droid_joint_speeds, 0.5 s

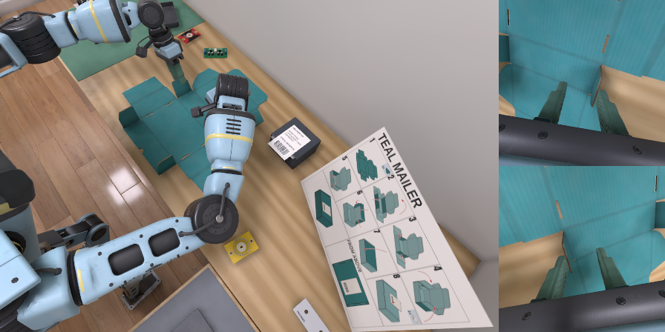R joints 99 25 -60 71 78 -87 49, 633 -130 87, 6 33 -94, 15 93 34, 42. L joints 112 12 -78 43 96 -84 21, 668 91 88, -4 -34 -94, 15 93 -34, 42. Torso joints 370. Base. Camera 294 -505 769, 37 26 -89, 65 -76 5

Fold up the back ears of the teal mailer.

[-0.06, -0.13, 0.02, -0.06, -0.04, 0.13, 0.02, 0.81, -0.08, -0.07, 0.05, 0.04, -0.01, 0.10, 0.08, 0.82, 0.000, 0.000, 0.000, 0.000]
